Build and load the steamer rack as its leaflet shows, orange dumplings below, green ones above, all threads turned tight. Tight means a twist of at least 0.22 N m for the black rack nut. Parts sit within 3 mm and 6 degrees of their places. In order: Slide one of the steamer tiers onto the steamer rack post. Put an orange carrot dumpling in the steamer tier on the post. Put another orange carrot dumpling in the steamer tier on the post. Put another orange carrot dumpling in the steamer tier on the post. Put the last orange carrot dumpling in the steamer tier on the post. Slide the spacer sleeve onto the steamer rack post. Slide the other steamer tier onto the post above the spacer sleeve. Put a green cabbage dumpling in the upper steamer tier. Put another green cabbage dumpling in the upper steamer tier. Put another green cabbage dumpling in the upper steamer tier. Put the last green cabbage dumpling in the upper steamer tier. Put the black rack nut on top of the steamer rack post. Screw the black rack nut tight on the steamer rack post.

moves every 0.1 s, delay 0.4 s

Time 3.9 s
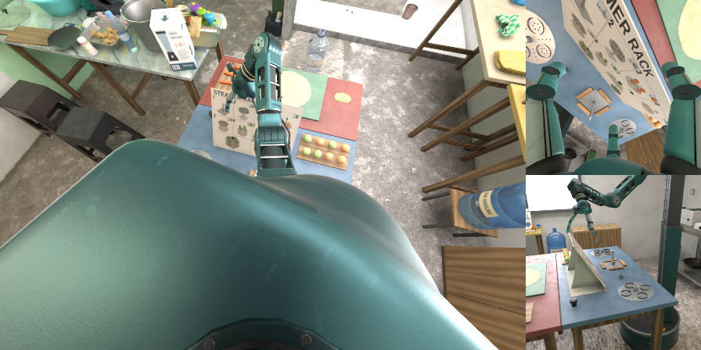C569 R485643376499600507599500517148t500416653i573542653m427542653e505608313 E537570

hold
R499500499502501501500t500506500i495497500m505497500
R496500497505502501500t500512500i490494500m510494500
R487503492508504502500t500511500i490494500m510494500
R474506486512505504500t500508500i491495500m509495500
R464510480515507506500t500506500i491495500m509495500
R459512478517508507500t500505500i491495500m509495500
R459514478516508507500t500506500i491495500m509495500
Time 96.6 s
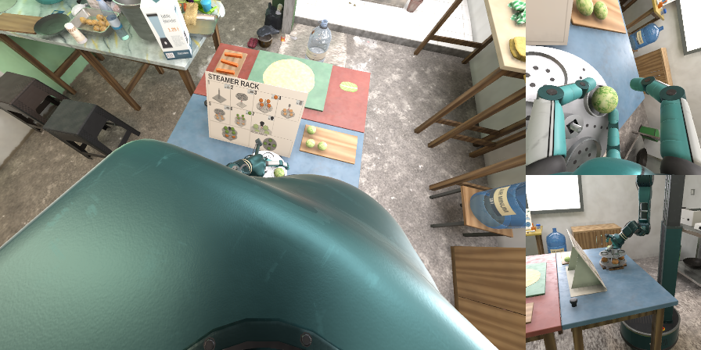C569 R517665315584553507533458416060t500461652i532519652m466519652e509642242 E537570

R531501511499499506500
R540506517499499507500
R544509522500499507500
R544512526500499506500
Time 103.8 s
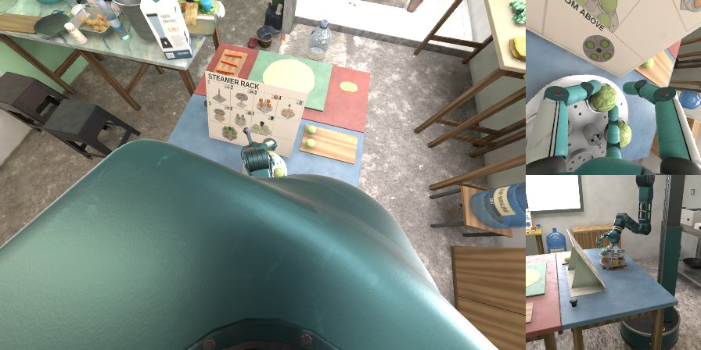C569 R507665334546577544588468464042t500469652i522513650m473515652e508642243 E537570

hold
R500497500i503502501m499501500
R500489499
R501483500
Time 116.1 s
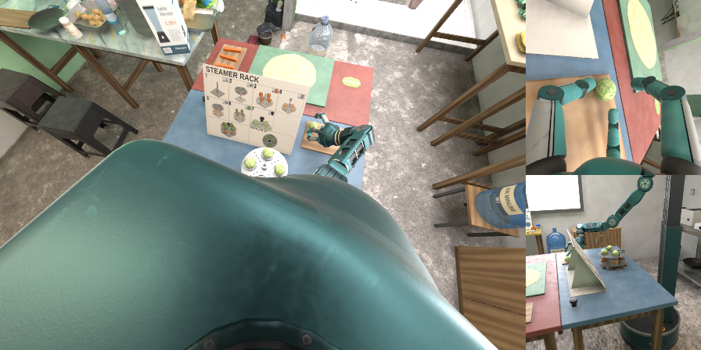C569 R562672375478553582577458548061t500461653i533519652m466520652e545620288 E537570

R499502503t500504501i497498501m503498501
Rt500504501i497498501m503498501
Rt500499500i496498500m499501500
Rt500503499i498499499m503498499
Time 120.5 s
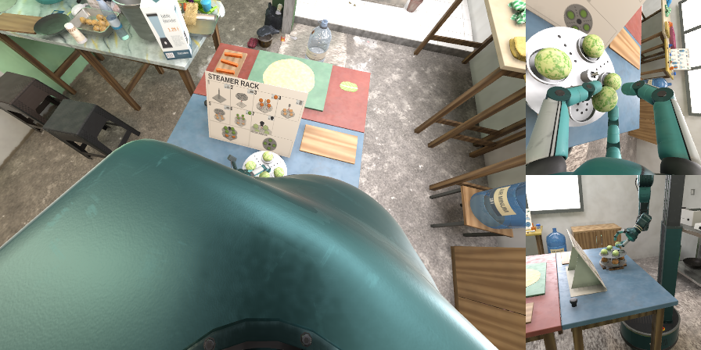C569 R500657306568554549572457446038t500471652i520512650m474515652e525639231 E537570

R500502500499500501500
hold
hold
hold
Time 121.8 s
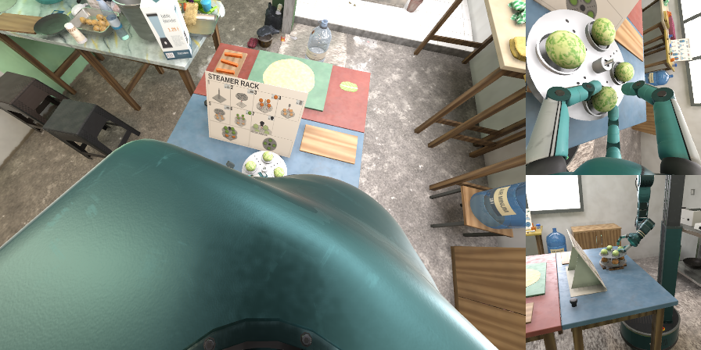C569 R499664304571553546569458442039t500470653i520512650m474515652e526639234 E537570

Rt500491500i509505502m495503500
Rt500497500i506504501m498501500
R500497500t500501500
R500491500i502501500
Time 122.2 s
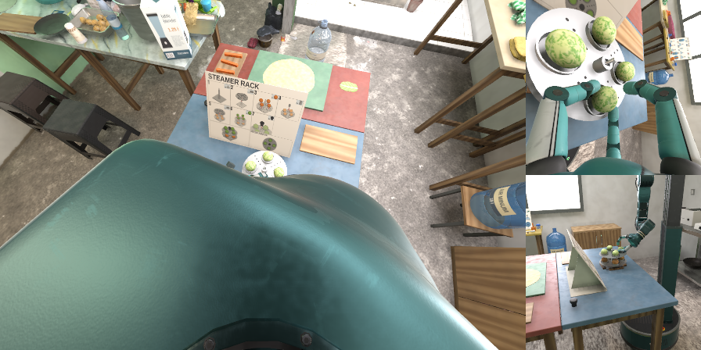C569 R499665304571553546569458441045t500467652i523514651m471517652e526639234 E537570

R499485500
R499482500
R498479500
R495475500
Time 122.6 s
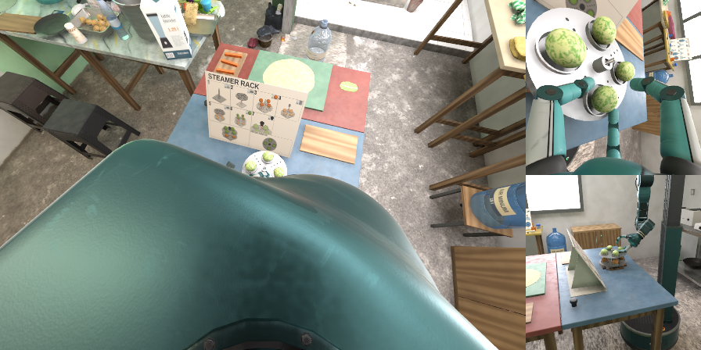C569 R499664304571553546569458441061t500460653i532519652m466520652e526639234 E537570

R492476500
R491482500
R493490500
R496496500
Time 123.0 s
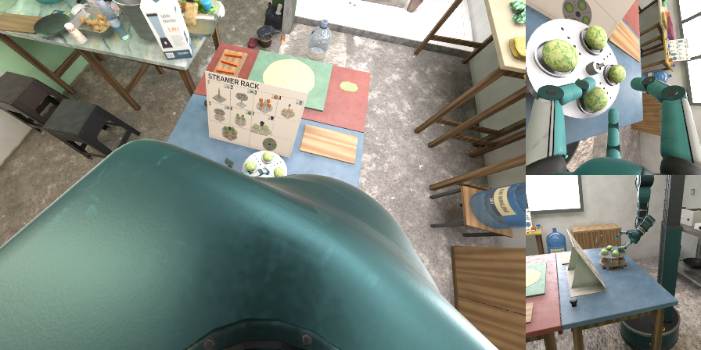C569 R498657304571553546569458441061t500461653i533519652m466520652e524640235 E537570

hold
hold
hold
B500500503
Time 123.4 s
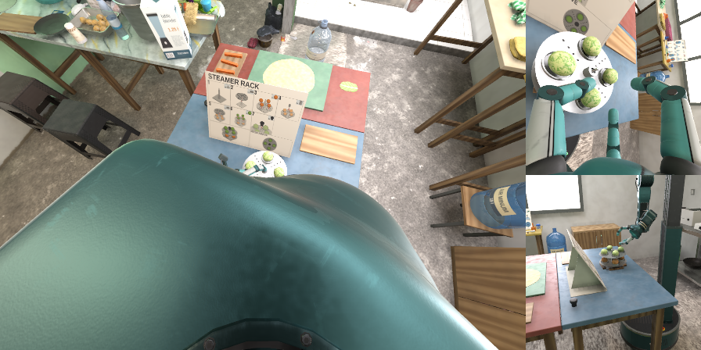C569 R495649304571553546569458441061t500461653i533519652m466520652e519641239 E537570

B499500508
B499500516
B499500523
B499500529
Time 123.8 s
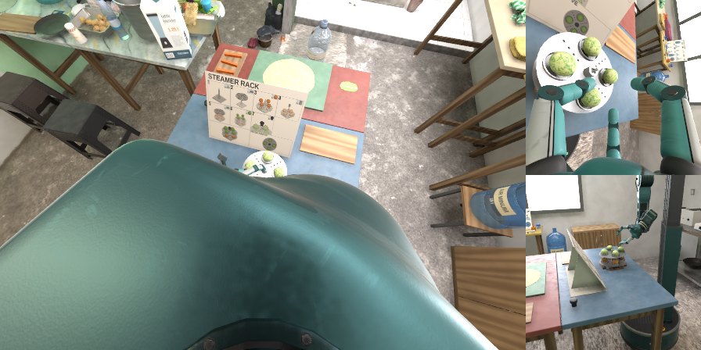C569 R495649304571553546569458441061t500461653i533519652m466520652e518641239 E537570

B498500535
R499500500 B497500541
B497500547
B497500553
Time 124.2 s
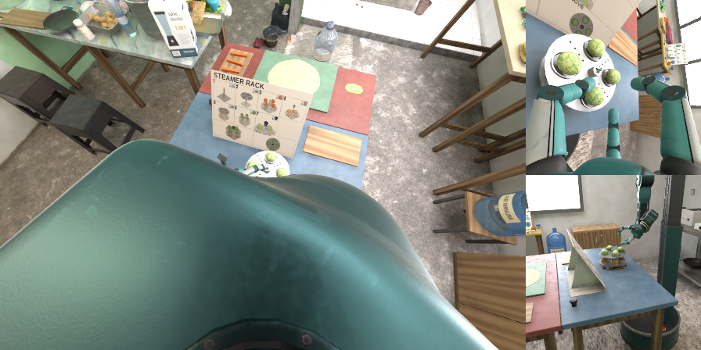C569 R495649304571553546569458441061t500461653i533519652m466520652e518641239 E537570

B496500559
B496500564
B496500568
B496500571
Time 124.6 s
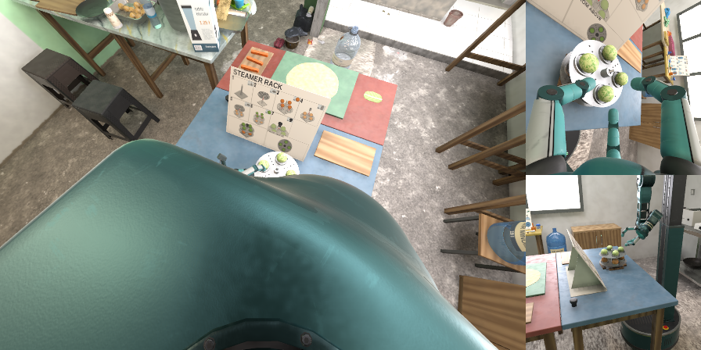C569 R495649304571553546569458441061t500461653i533519652m466520652e518641239 E537570

B495500575
B495500579
B495500582
B495500585
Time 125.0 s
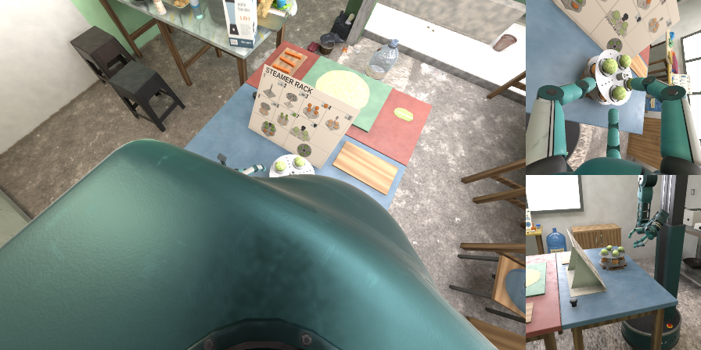C569 R495649304571553546569458441061t500461653i533519652m466520652e518641240 E537570

B494500586
B494500588
B495500588
B495499589
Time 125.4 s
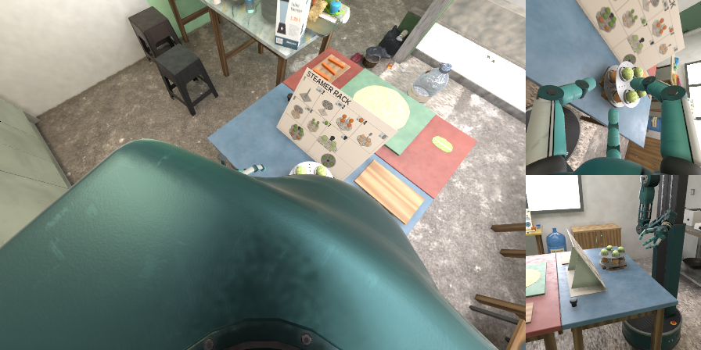C569 R495649304571553546569458441061t500461653i533519652m466520652e518641240 E537570

R500500500 B494499590
B494499588
B495499586
B495499585
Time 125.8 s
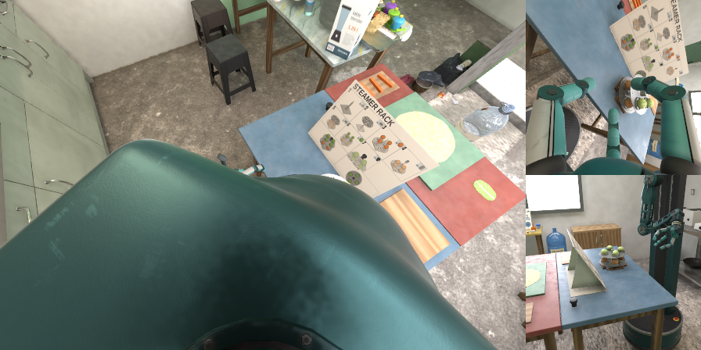C569 R495649304571553546569458441061t500461653i533519652m466520652e518641240 E537570

B495499583
B495500580
B495500576
B495500572
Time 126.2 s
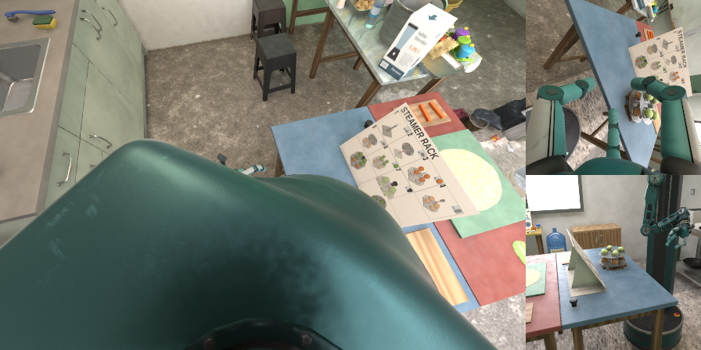C569 R495649304571553546569458441061t500461653i533519652m466520652e518641240 E537570

B496500568
B496500564
B497500558
R501500500 B497500553
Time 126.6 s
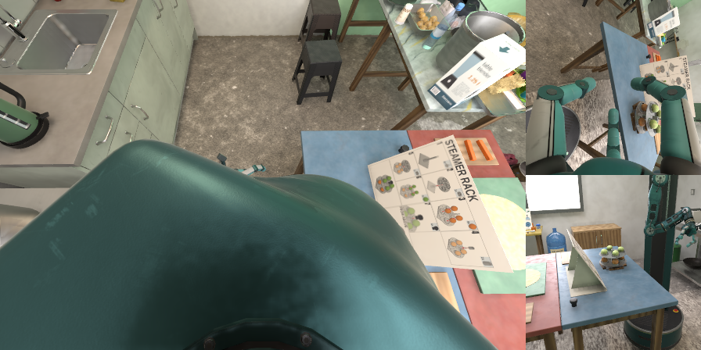C569 R494649304571553546569458441061t500461653i533519652m466520652e518641239 E537570

B497500548
B497500542
B498500535
B498500529
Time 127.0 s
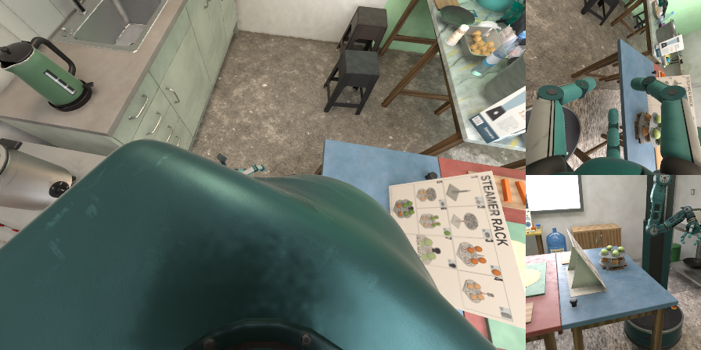C569 R494649304571553546569458441061t500461653i533519652m466520652e518641240 E537570

B498500523
B499500516
R501500500 B500500509
B502500501
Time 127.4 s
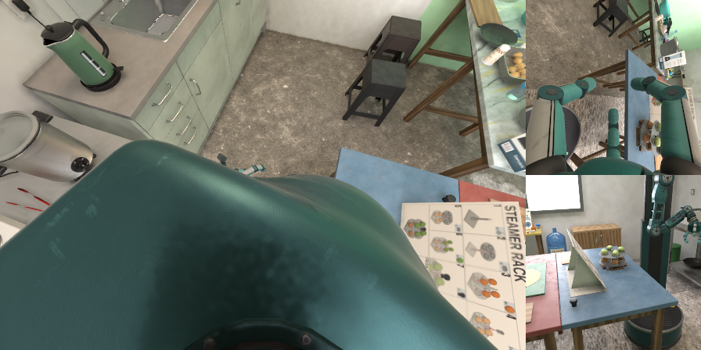C569 R495649304571553546569458441061t500461653i533519652m466520652e518641240 E537570

B509500493
B521499482
B535499470
B546498462
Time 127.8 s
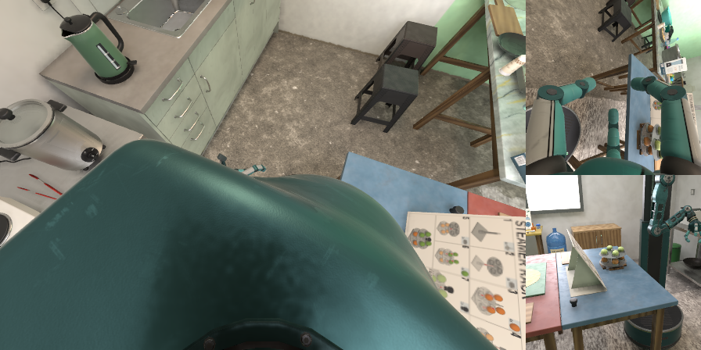C569 R495649304571553546569458441061t500461653i533519652m466520652e518641240 E537570

B555498455
B561497450
B565497446
R501499499 B567496445
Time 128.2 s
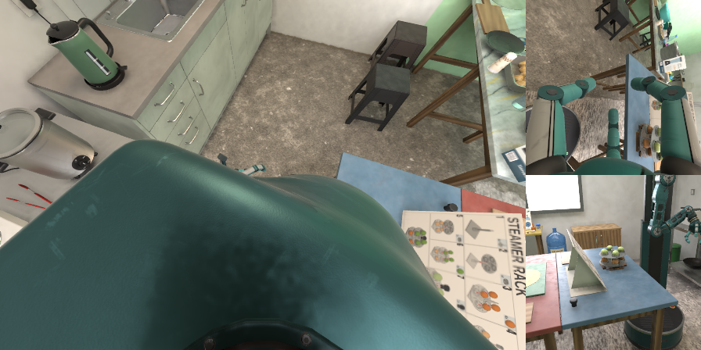C569 R495649305571552546569458441061t500461653i533519652m466520652e519641241 E537570

B564497448
B559497453
B552498459
B542498466
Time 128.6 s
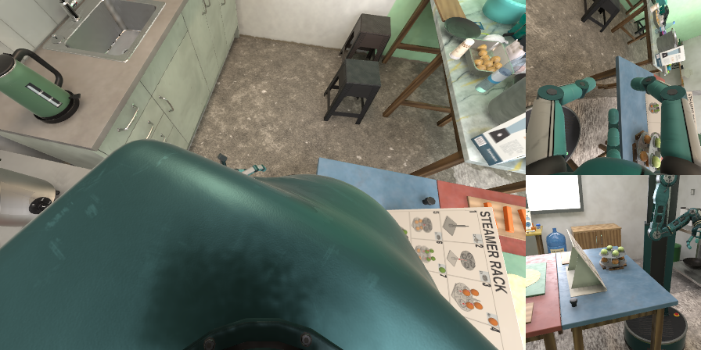C569 R495649304571553546569458441061t500461653i533519652m466520652e521641241 E537570

B530499476
B517499487
R497499497
hold
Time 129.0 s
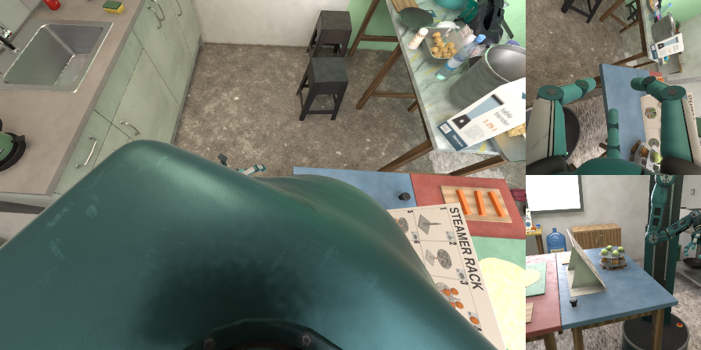C570 R495649303571553546569458441061t500461653i533519652m466520652e518641238 E537570

hold
hold
hold
hold
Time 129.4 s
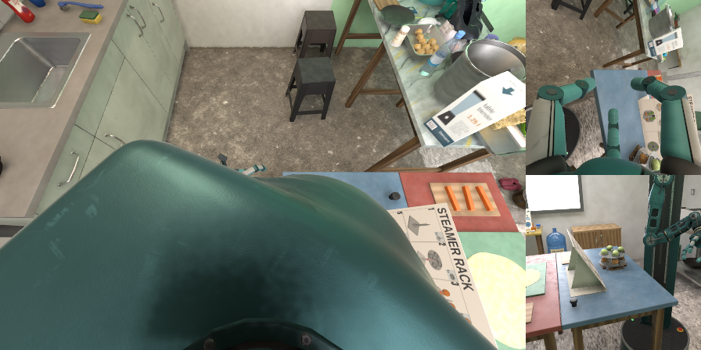C570 R495649304571553546569458441061t500461653i533519652m466520652e517641239 E537570

hold
hold
E499500
E488499
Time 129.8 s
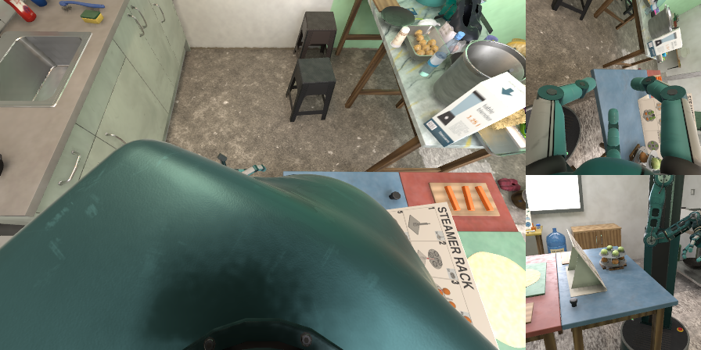C569 R495649304571553546569458441061t500461653i533519652m466520652e518641240 E537570

E466497
E435494
E404492
E376489
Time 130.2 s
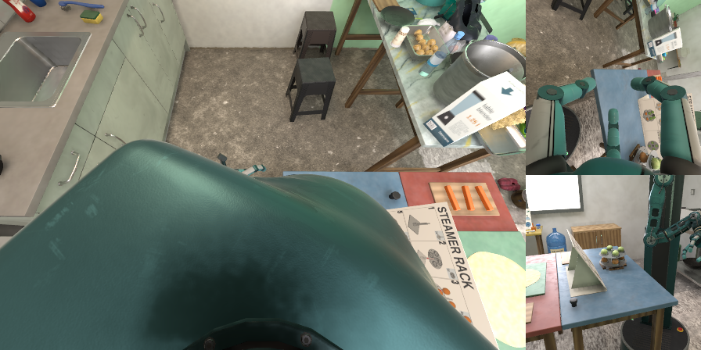C569 R495649304571553546569458441061t500461653i533519652m466520652e518641240 E537570

E354487
E340486
E335486
E339486
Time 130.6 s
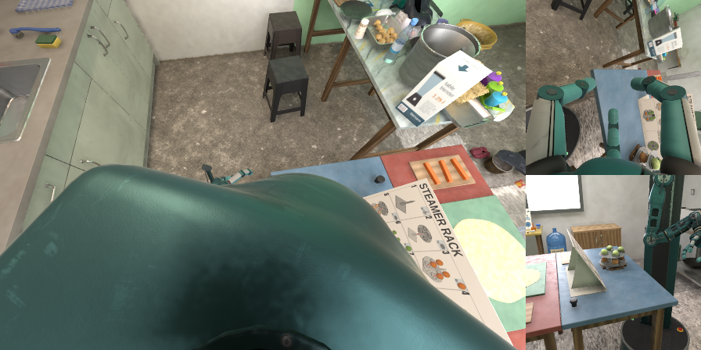C568 R480649301560553560580458457061t500461653i533519652m466520652e517641243 E525569

E352487
E372489
E400492
E433494
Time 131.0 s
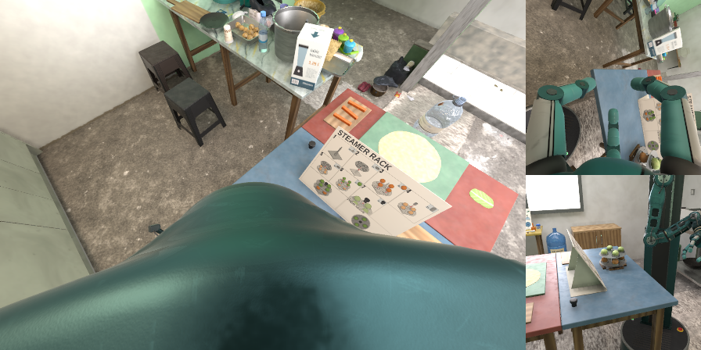C566 R449650280519553583591458506061t500461653i533519652m466520652e510642249 E493566

hold
hold
hold
hold
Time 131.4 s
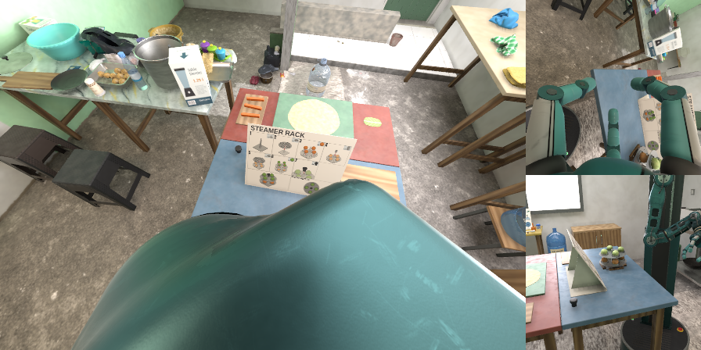C562 R431651237464553577568458561061t500461653i533519652m466520652e498643251 E455563

hold
hold
hold
R500502509500502500500t500501500i499500500m501499500
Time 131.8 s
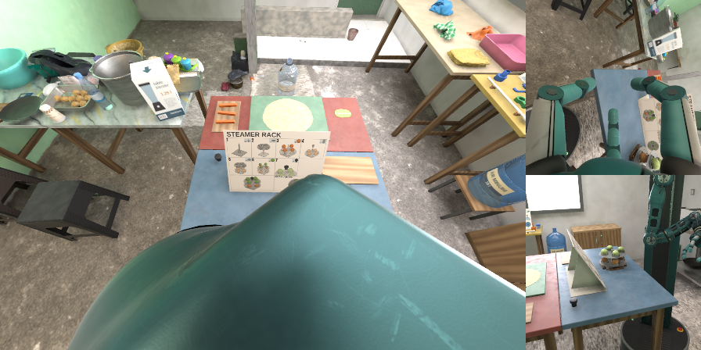C562 R431651228455553572560458568061t500461653i533519652m466520652e496643251 E448562

R499505520500505500500t500505499i495497499m505497499
R497508535499510500500t500502500i499499500m501499500
R496509545499514500500t500502500i498499500m502499500
R495511552499516500500t500500501i501500501m500500501
R495511555499516500500
R496511556499516500500
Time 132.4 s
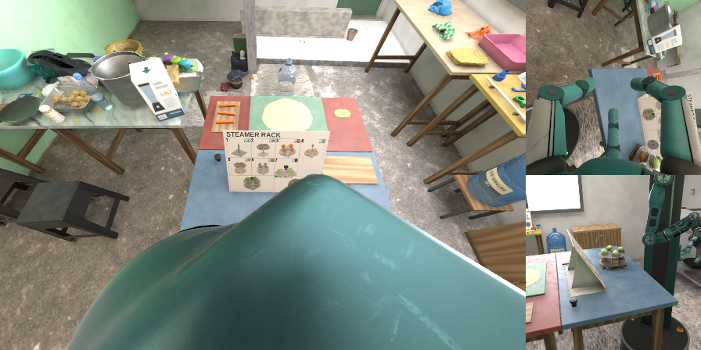C562 R431652232457553573562458566058t500463652i532519652m468519652e498643253 E448562

R498510557500515500500
R499510557500513500500
R500510557500512500500
R501510557500511501500
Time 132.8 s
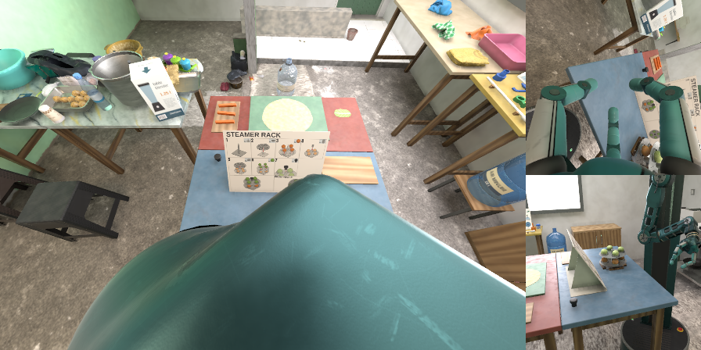C562 R429657252474555580575459552055t500464653i531518653m469518653e507641252 E448562

R501509556500511501500
R502509556500510500500
R503509557500509500500
R504510558500509500500
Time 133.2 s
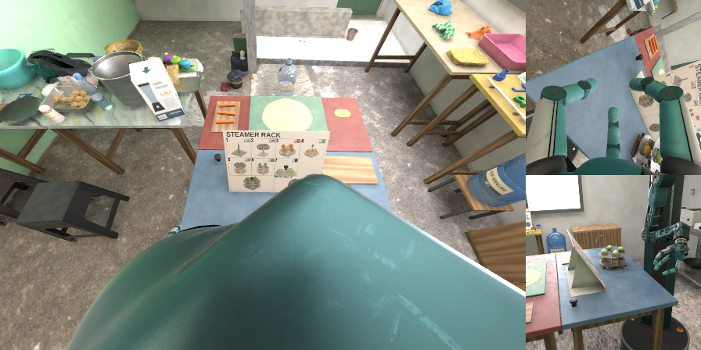C562 R429661277492556583584459536055t500464653i532518653m469518653e512641243 E448562

R504509557500509500500
R504509558500509500500
R504509558500508500500
R504510557500508500500
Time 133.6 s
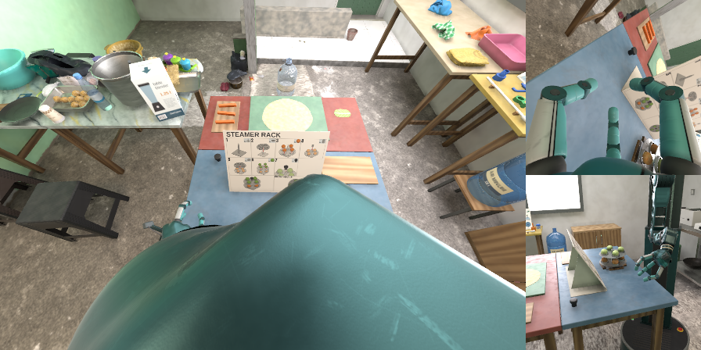C562 R431665300504556583588459523055t500464653i532518653m469518653e504643235 E448562

R505510557500507500500
R505510557500507500500
R505510557500507500500
R505512557500507500500
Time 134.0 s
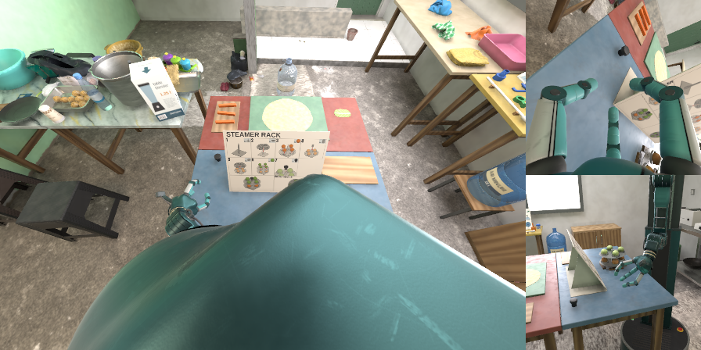C562 R433670324515557581590459512055t500464653i532518653m469518653e491644239 E448562

R506513555500507500500
R506513549500506500500
R505513542499505500500
R504511529499504500500
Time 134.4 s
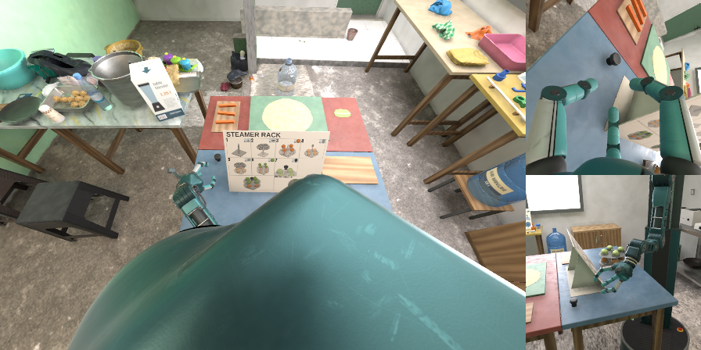C562 R436674348524557579591459502055t500464653i532518653m469518653e480643252 E448562

R502508517
R501505507
R500502503501500501500
R500501501
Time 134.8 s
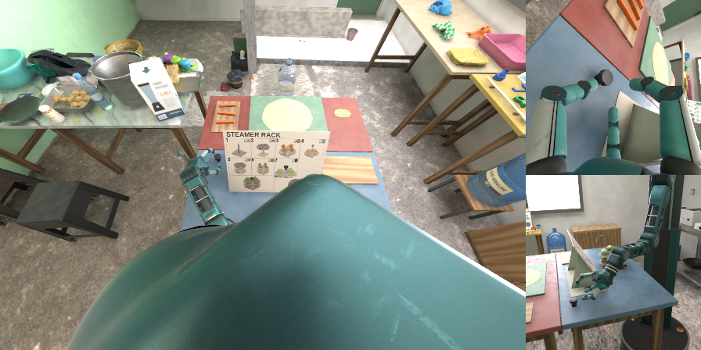C562 R439679366531557576591459494055t500464653i532518653m469518653e472638267 E448562

R500501501500500500500
hold
R500500500
hold
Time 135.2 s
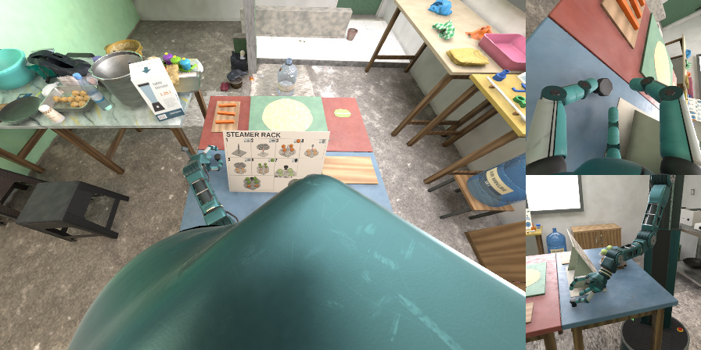C562 R440682373533557575591459491055t500464653i532518653m469518653e471636272 E448562

hold
hold
hold
R499500500
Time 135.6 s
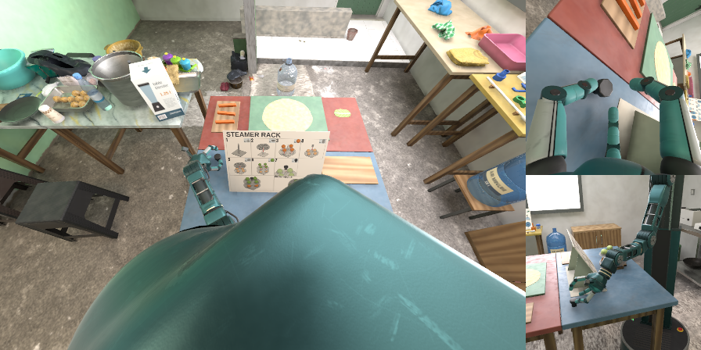C562 R440683373533557575591459491055t500464653i532518653m469518653e471635272 E448562

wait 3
R501503504500498500500
R502506508500496500500
R503508511500495500500
R503509512500495500500t500503500i497498500m502499500
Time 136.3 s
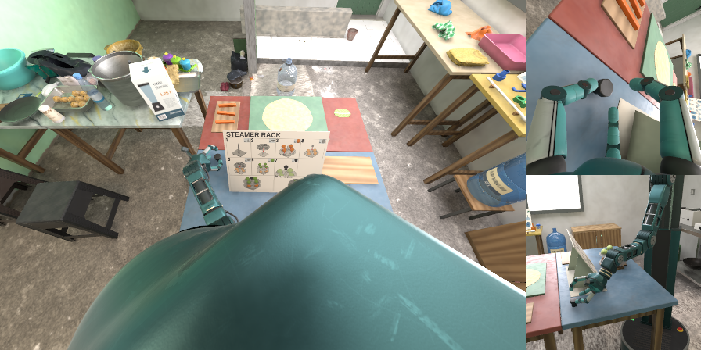C562 R440683373533557575591459491055t500464653i532518653m469518653e471635272 E448562

R503509510500495500500t500505499i496497499m505497499
R503507507500496500500t500503500i498499500m502499500
R502504504t500506500i495497500m506497500
R501502502t500505500i492495500
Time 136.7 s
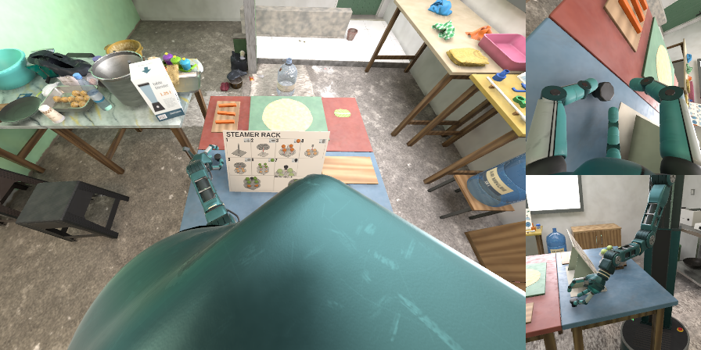C562 R440684375531557576591459494055t500464653i532518653m469518653e471635274 E448562

Rt500506500i496497500m505497500
Rt500501500i496497500m501500500
R499500500t500503499i497498499m505497498
Rt500508497i492496497m510494496
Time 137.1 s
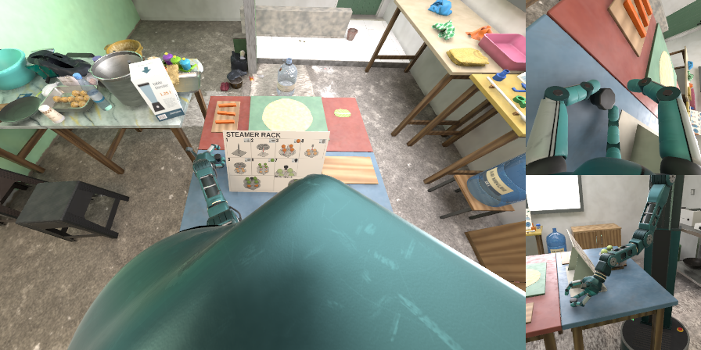C562 R441688379526557578591459500046t500469653i528516652m473516653e472634276 E448562

Rt500512495i488493494m515492493
Rm514492494
R500499500t500512496m515492494
R500496500e501496500
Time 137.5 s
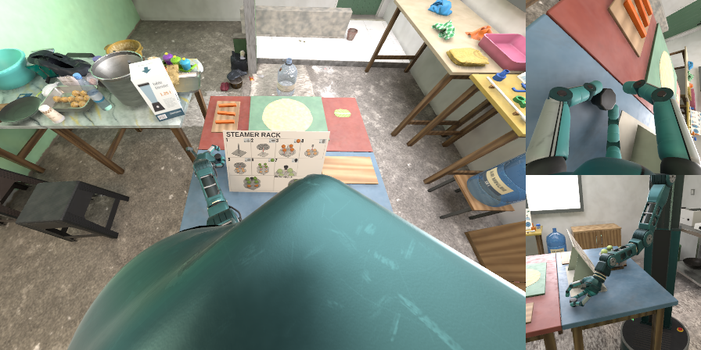C562 R441688379526557578591459500037t500472653i521512652m475514653e471634277 E448562

R500489500e501490500
R500482500e501483499
R501476500e501480499
R501474500e501479499
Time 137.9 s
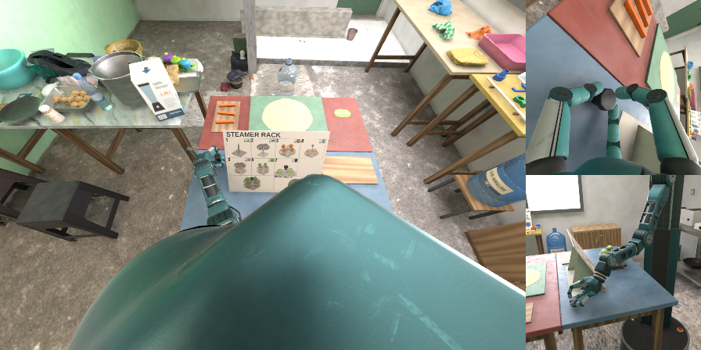C562 R441688379526557578591459500027t500474652i511506647m477513652e471633277 E448562

R500476500e501479499
R500479499e500479499
R499479500e500479500
R499479500e500479500
